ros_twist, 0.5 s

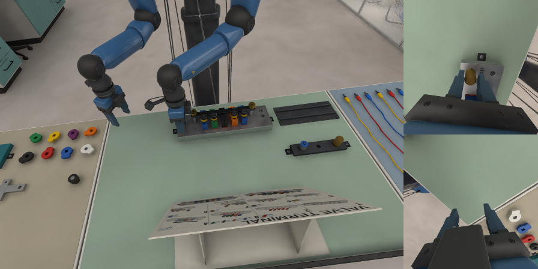R 337 -328 87, 0 0 -100, 92 -40 0, 60. L 383 -90 67, 0 0 -100, -100 1 0, 31. Base. Camera 870 23 659, -60 -5 -80, 1 100 -7

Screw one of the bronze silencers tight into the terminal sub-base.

right_twist: {linear: {x: 0.000, y: 0.000, z: 0.000}, angular: {x: 0.00, y: 0.00, z: 0.00}}
right_gripper: {position: 0.060}
left_twist: {linear: {x: 0.001, y: 0.001, z: 0.000}, angular: {x: 0.00, y: 0.00, z: 1.07}}
left_gripper: {position: 0.013}
cmd_vel: {linear: {x: 0.000, y: 0.000}, angular: {z: 0.000}}
